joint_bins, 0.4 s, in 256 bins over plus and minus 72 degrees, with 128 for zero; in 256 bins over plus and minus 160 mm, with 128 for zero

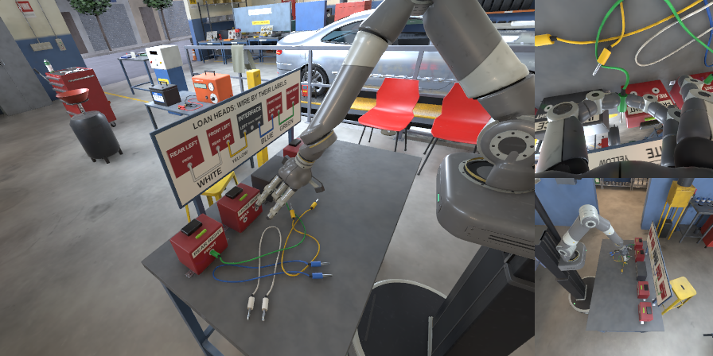R joints 18 37 33 124 -102 19 19, 602 104 117, 42 8 -91, 21 96 18, 7, tips 0 -18 157, 30 97 176, 0 13 160, -30 95 176. Torso joints 867. Base. Camera 286 685 679, 44 -69 -58, -87 -49 -8

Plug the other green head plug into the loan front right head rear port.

131 140 142 112 170 147 67 0 128 128 128 128 128 128 128 128 128 128 128 128 127 128 128 128
